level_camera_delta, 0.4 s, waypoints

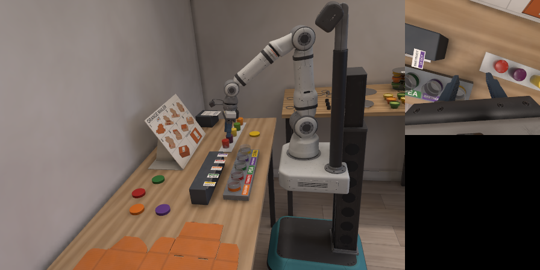R 45 601 1394, -18 98 1, -8 -2 100, 54. Base. Camera 730, -5 39 92, 99 13 0

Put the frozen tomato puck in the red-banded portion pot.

R488522581501482480500 B500500500
